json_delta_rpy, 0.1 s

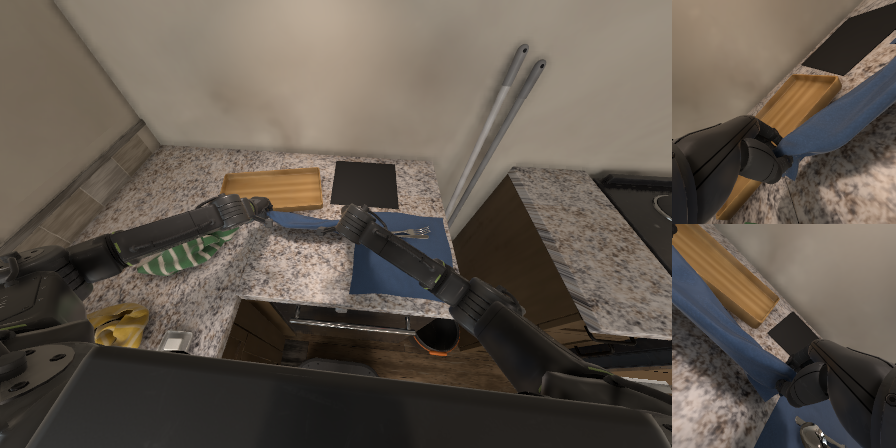R 517 16 978, 7 0 -100, 99 8 7, 0, tips 13 42 101, 19 50 106, 3 47 105, -10 41 103, -24 43 92. L 526 265 977, 8 0 -100, -100 0 -8, 0, tips 16 -43 100, 18 -55 106, 2 -52 106, -10 -46 102, -23 -48 92. Base. Head 6 54. Camera 126 9 1542, 58 6 -81, 10 -100 0

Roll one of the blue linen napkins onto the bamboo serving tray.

{"right": {"position": {"x": 6.1, "y": -4.0, "z": 4.8}}, "left": {"position": {"x": 7.0, "y": -3.8, "z": 5.4}, "rotation": {"roll": 0.2, "pitch": -0.8, "yaw": -0.1}}}
